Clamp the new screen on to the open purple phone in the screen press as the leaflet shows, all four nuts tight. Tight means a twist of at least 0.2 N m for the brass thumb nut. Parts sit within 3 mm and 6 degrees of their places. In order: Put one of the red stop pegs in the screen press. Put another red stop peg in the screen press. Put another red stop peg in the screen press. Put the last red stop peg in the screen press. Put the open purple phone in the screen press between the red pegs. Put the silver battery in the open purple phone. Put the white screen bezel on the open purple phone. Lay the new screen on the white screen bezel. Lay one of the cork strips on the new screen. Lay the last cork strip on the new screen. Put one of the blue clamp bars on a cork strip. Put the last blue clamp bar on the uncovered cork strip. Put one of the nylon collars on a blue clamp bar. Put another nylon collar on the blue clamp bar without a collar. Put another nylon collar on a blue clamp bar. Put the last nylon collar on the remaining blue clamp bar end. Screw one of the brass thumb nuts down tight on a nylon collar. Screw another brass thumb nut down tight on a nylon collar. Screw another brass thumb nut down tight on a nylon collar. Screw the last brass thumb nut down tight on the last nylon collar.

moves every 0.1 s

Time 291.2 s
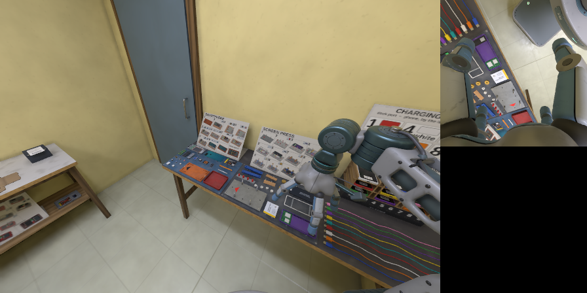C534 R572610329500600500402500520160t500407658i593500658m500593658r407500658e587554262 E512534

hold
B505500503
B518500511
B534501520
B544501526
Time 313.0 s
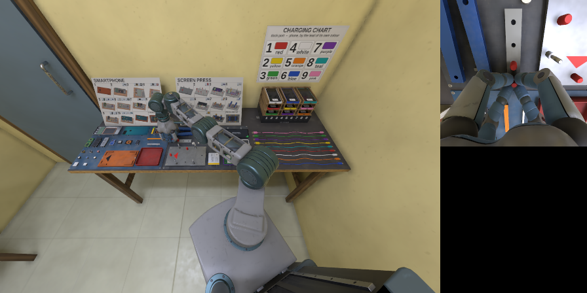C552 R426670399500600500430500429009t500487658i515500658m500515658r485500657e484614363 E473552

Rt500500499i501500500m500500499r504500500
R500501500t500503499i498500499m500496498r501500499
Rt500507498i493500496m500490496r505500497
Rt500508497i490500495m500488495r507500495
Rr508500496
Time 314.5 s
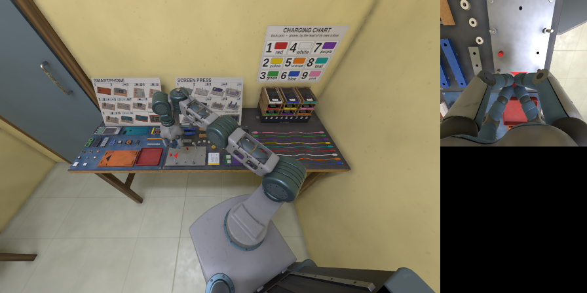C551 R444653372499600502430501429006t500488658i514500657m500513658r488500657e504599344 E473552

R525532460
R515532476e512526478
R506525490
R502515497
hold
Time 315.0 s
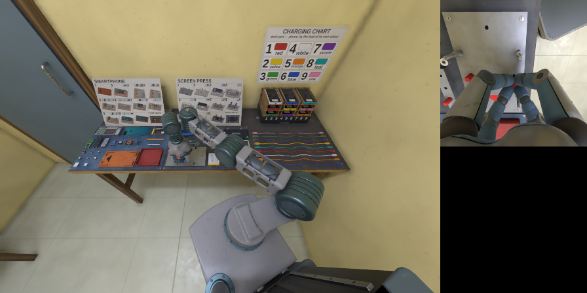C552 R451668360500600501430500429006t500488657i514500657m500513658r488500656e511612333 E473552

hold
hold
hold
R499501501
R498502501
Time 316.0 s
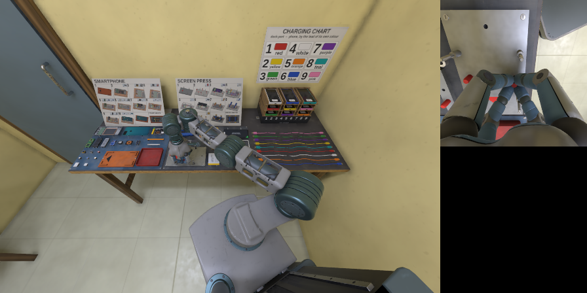C551 R451669361500600500430500429006t500488657i514500657m500513658r488500656e510613334 E473552

hold
hold
hold
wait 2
R500498500
R500497500
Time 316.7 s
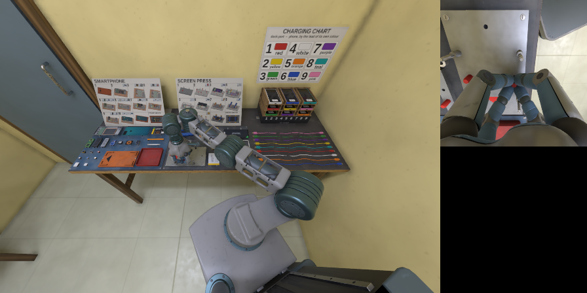C552 R451668361500600500430500429006t500488657i514500657m500513658r488500656e510612334 E473552

R500497500
hold
hold
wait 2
Ri487500493m501486493r510500495
R500500499
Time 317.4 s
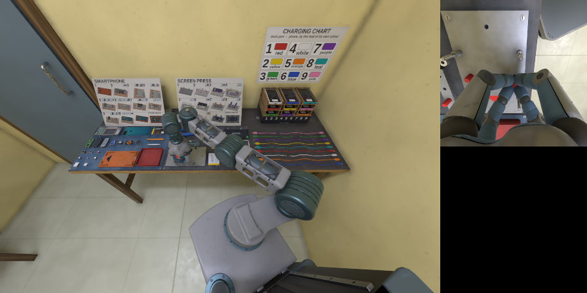C552 R451668360500600500430500429006t500488657i513500657m500513658r488500656e510612334 E473552

hold
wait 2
R500501500
hold
R500502500
R500503500
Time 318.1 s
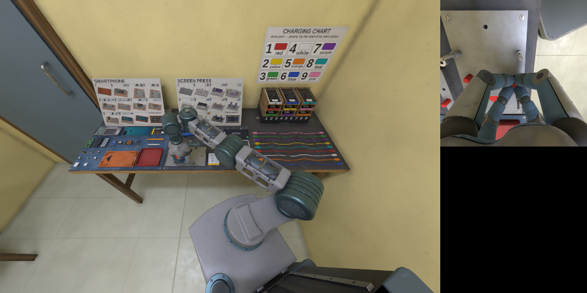C552 R451668360500600500430500429006t500488657i513500657m500513658r488500656e510612334 E473552

R500504500
R500504500
R500506500
R500500500
hold
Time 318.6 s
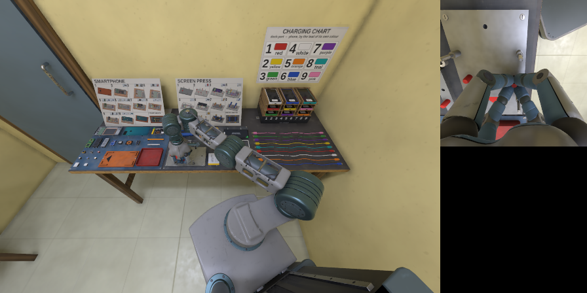C551 R451669360500600500430500429006t500488657i513500657m500513658r488500656e510613334 E473552

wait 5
R500501500
R500502500
hold
hold
hold
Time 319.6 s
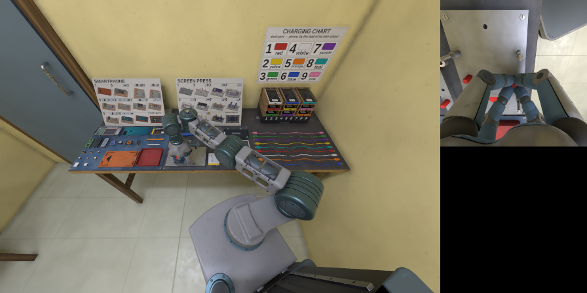C551 R451669360500600500430500429006t500488657i513500657m500513658r488500656e510613334 E473552

R500501500
R501500499
R500500500
R499499500
R498499500
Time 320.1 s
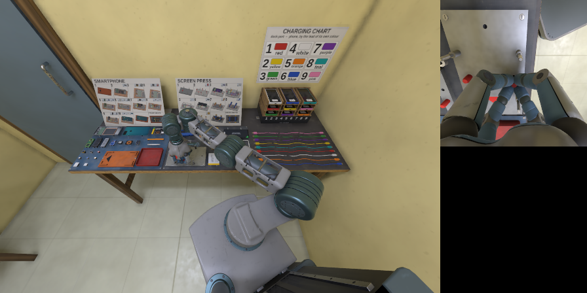C552 R451669360500600500430500429006t500488657i513500657m500513658r487500657e510613334 E473552

R499500500
R500502500t500508496m501486492
hold
R500503500
hold
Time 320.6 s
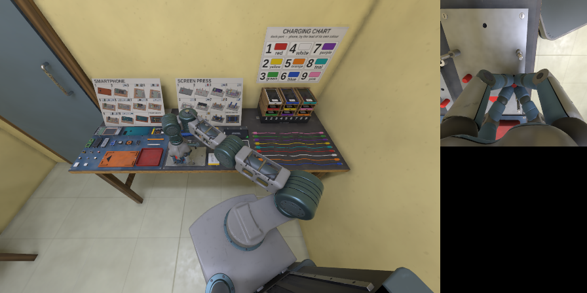C551 R450669360500600500430500429006t500488657i513500657m500513658r488500656e510613334 E473552

R501501501
R501500501
R501501502
R502500501
R502499500
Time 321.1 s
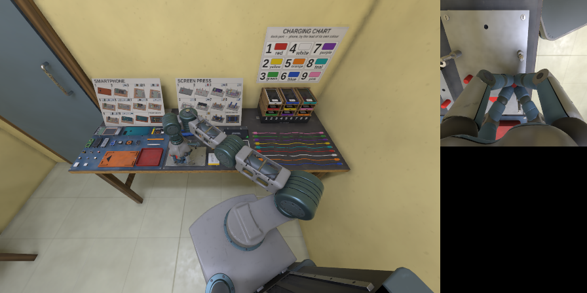C552 R451669361500600500430500429006t500488657i513500657m500513658r487500657e510613334 E473552

R501500500
R500499499
R500498499
R500499499
R500501499
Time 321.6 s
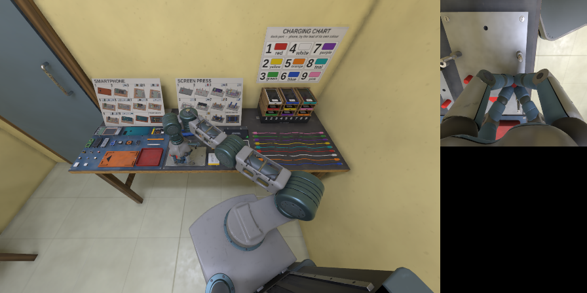C552 R451668360500600500430500429006t500488657i513500657m500513658r487500657e510612334 E473552

R500502500
R500502500
R500503500
R500503500
R500502500
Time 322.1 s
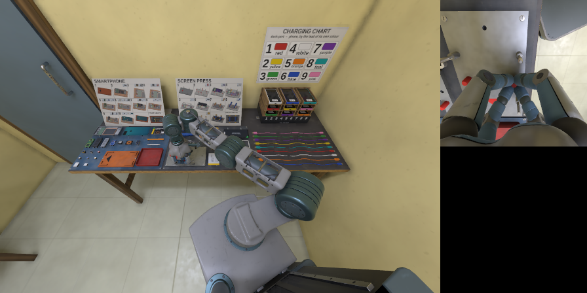C552 R451670360500600500430500429006t500488657i513500657m500513658r488500657e510614334 E473552

R500502500
R500502500
R500502500
R500502500
R500503500
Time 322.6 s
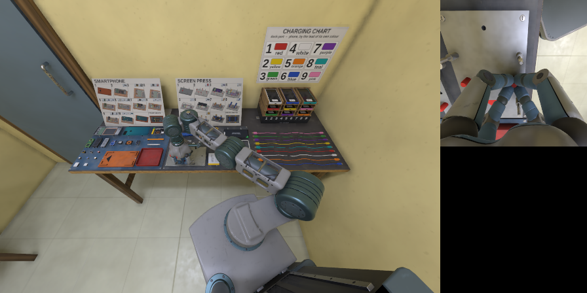C552 R451671360500600500430500429006t500488657i513500657m500513658r488500656e510615334 E473552

hold
R499503500
R499504500
R500504500
R500503500t500508497i487499493m501486493r510499495
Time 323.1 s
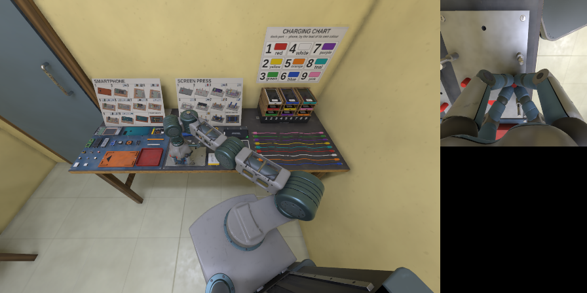C551 R451671361500600500430500429006t500488657i513500657m500513657r488500656e510615334 E473552

R500502500
hold
R500500500
hold
hold
hold
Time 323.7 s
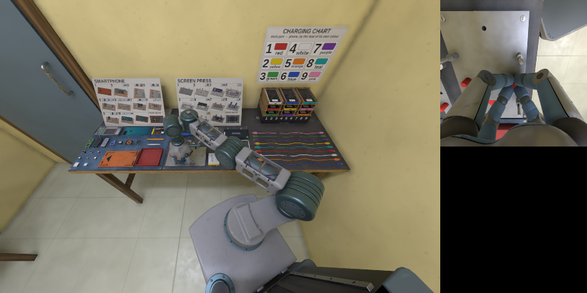C551 R451671360500600500430500429006t500488658i513500657m500513658r487500657e511615334 E473552

hold
Rt500507496i489499494m501487494r509499495
Rt500503498i495500497m500494497r504500498
Rt500499500i501500500m500501500r499500500
Rt500497500i502500500m500503500r497500500
Rt500496500i504500500m500504500r495500500
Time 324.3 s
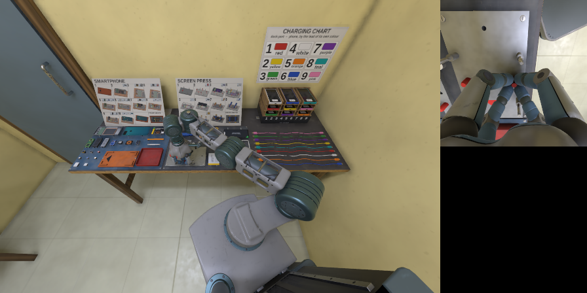C552 R451671360500600500430500429010t500486658i515500657m500515658r486500657e511615334 E473552

Rt500491499i508500499m500508499r491500500
Rt500493500i507500500m500506500r494500501
Rt500496500i503500501
Rm500501500
hold
R500499500
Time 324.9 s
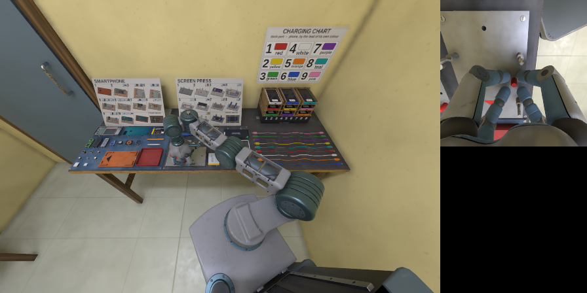C552 R451671360500600500430500429024t500478658i521500658m500522658r479500658e511615334 E473552

R499494501
R499488502
R496478511500501500500
R491470522500502500500
R485471535500503500500
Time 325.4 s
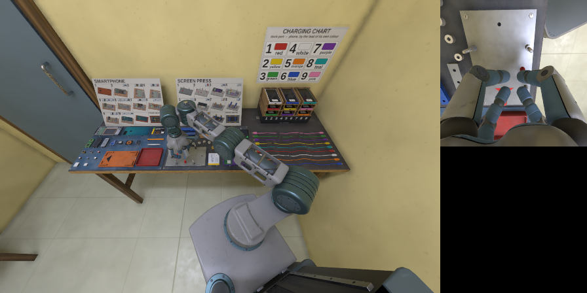C551 R449662365500600500429500430024t500478658i521500658m500522658r479500658e509606338 E473552

R481480544500504500500
R478489550500505500500
R478495552501505500500
R479504549501505500500
R480512545501505500500
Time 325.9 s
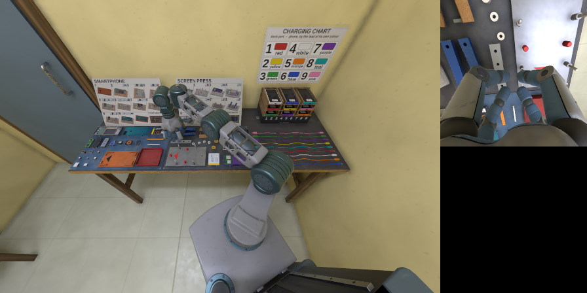C552 R437658392501600499422500437024t500478658i521500658m500522658r479500658e497600356 E473552

R486516533
R493517517502502501500
R498512506502501501500
hold
hold
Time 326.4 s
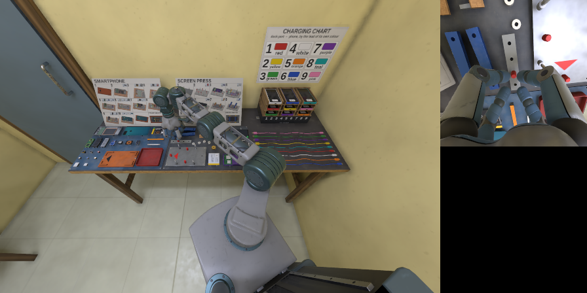C552 R434663399500600500421500438024t500478658i521500658m500522658r479500658e492607362 E473552

hold
R501503500
R500508500
R500514500
R500517500
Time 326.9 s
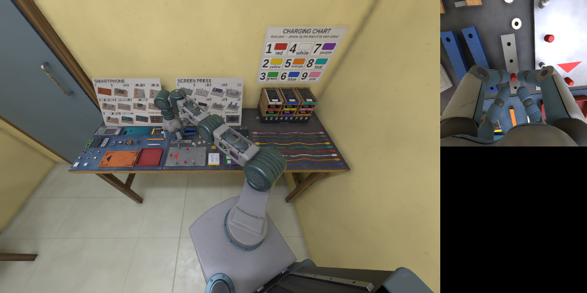C552 R434668399500600500421500438024t500478658i521500658m500522658r479500658e491611362 E473552

R500515500
R500511500
hold
hold
hold
Rt500505500i494500500m500495500r505500500
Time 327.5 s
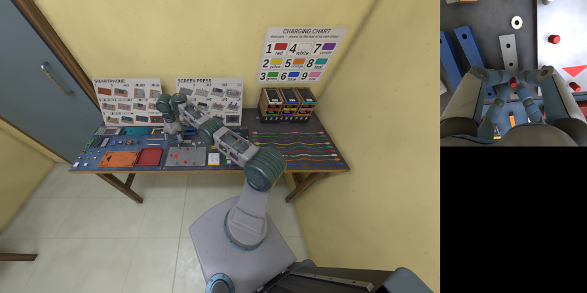C552 R434671399500600500421500439024t500478658i521500658m500522658r479500658e491615362 E473552

hold
Rt500506500i494500500m500495500r506500500
Rt500506500i494500500m500495500r506500500
Rt500506500i494500500m500495500r506500500
Rt500506500m500495500r506500500
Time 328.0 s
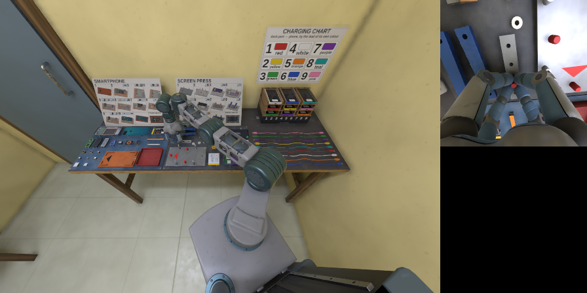C552 R434671399500600500421500439010t500486658i514500659m500515658r485500658e492615362 E473552

Rt500502499i496500498m500498499r503500499
R500501500t500505497i492500496m500494497r507500496
Rt500508495i487500493m500489494r512500493
Rt500509495i485500492m500487493r514500492
R500499500
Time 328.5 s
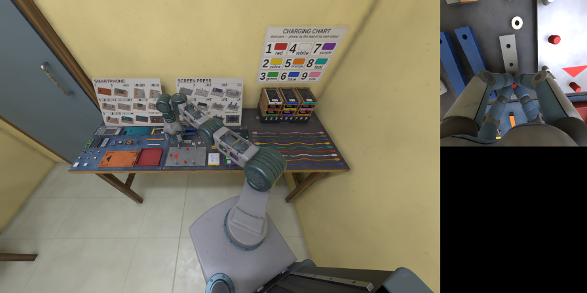C552 R434671399500600500421500439007t500487658i513500658m500513658r487500658e492615362 E473552

R500492500
R503482498500501500500
R515472490500506500500
R528468480500511500500
R541475471500515500500
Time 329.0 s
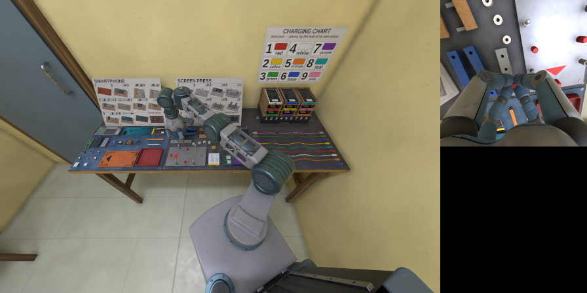C552 R442660394500600501415500448007t500487658i513500658m500513658r487500658e498606358 E473552

R548486465499519500500
R552496462499520500500
R552502462499520500500
R548513465498519499500
R541522470498516499500
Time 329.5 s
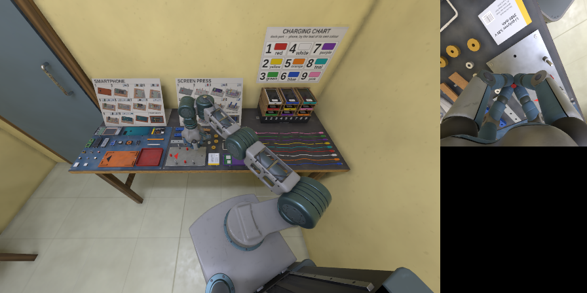C551 R468661375500600501402500480007t500487658i513500658m500513658r487500658e520605337 E473552

R525525481498510499500
R511521491
R503513498
R501505500
hold
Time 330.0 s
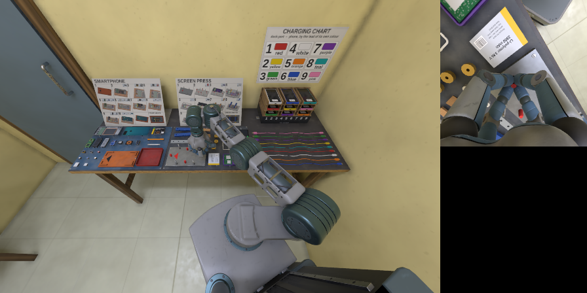C551 R473668372500600500401500486007t500487658i513500658m500513658r487500658e524612331 E473552

hold
hold
R501501500
R501502500
R501503500
R500504500
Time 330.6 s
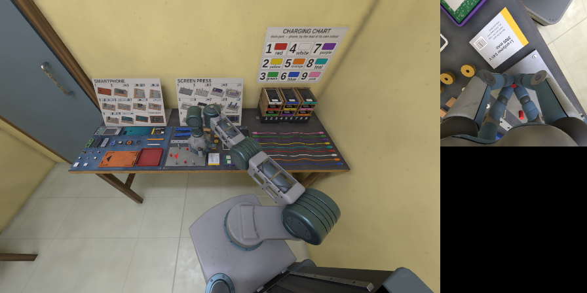C552 R474669372500600500401500486007t500487658i513500658m500513658r487500658e525612331 E473552

R500504500
R500504500
R500504500
R500504501
R500503501
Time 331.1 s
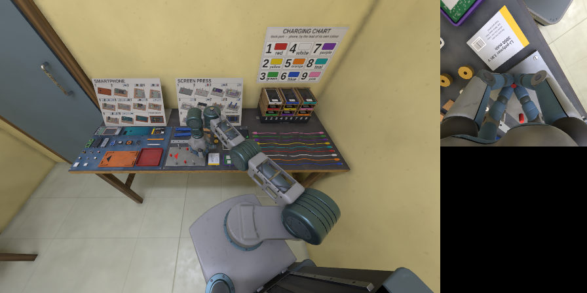C552 R473671372500600500401500486007t500487658i513500658m500513658r487500658e524615331 E473552

hold
hold
Rt500504498i492500496m500494497r507500497
Rt500501500i501500500m500501500r500500501
Rt500498500i502500500m500502500r498500500
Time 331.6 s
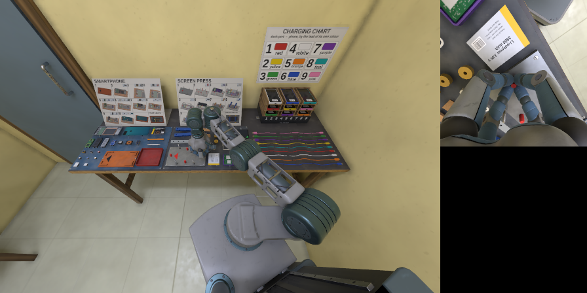C551 R473671372500600500401500486007t500487658i513500659m500514658r487500658e524615331 E473552

Rt500496500i504500500m500504500r496500500
Rt500491499i509500499m500508500r492500499
Rr493500499
Rt500496500i505500499m500504500r496500499
hold
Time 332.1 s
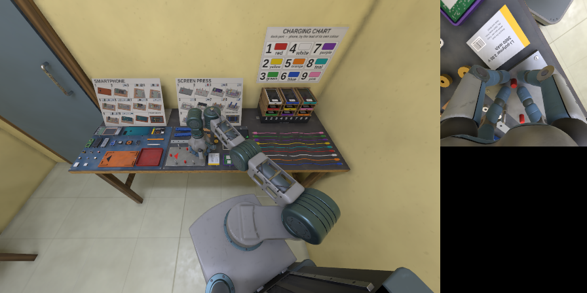C552 R474671372500600500401500486025t500478657i522500658m500522658r479500658e524615331 E473552

R500499500
Ri499500500
R500494500
R500484500
R500477499
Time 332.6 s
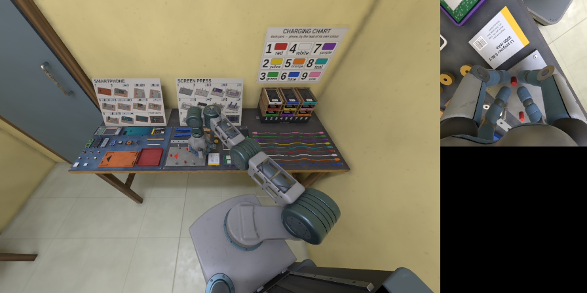C552 R474668372500600500401500486024t500478658i522500658m500522658r479500657e525612331 E473552

R500474499e501475495
R500480500e500480496
R500490500
R500497501
hold
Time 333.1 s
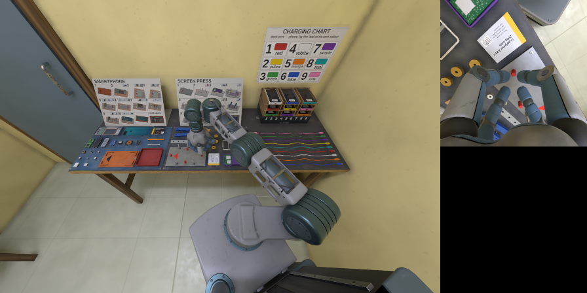C552 R474660372501600500401500486024t500478658i521500658m500522658r479500657e525604330 E473552

hold
hold
Re500500506
Re500499510
Rt500498500i502500500m500502500r498500500e499500513
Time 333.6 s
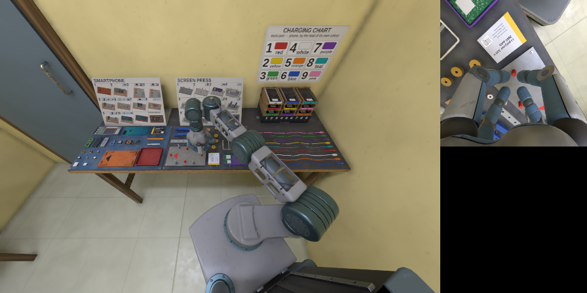C552 R474659372500600500401500486024t500478658i521500658m500522658r479500657e525603332 E473552

R506500499500499500500t500486500i514500500m500514500r486500500
R514499499500496500500t500475500i526500500m500525500r474500500
R530500496500490500500t500467500i535500500m500534500r465500500
R546500495499484500500t500474500i528500500m500527500r472500500
R554500494499482500500t500485499m500517499
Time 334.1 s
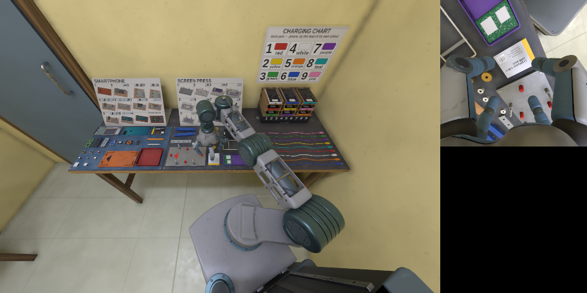C551 R489660370500600501405500469095t500442658i557500658m500556658r443500658e531604330 E473552

R538500495499487500500e519498487
hold
Rr499500500
R500500501
hold
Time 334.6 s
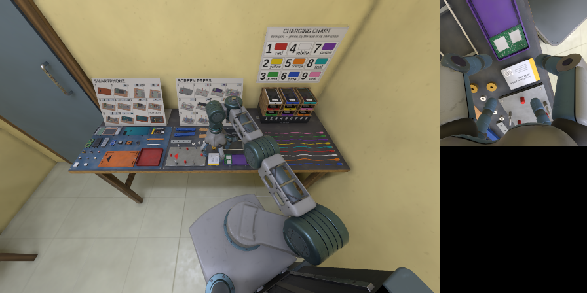C552 R495660369500600500408500462103t500439657i561500658m500561657r439500658e536604327 E473552

hold
hold
hold
hold
hold
hold
R500499500
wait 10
R500499500
